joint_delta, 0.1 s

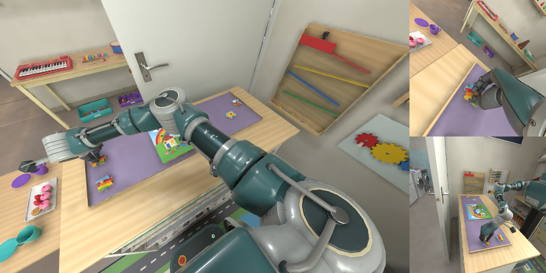R joints 86 -5 -102 69 53 -68 81, 603 201 30, -1 0 -100, 100 8 -1, 4, tips 15 37 125, 24 56 125, 6 56 125, -10 40 65, -21 39 58. Torso joints 623. Base. Camera 118 -40 541, 53 -33 -78, -53 -85 0

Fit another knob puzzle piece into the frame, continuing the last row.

R499502511502497492494496t500504499i500499499m500498499r500500497l500500498 B500500500
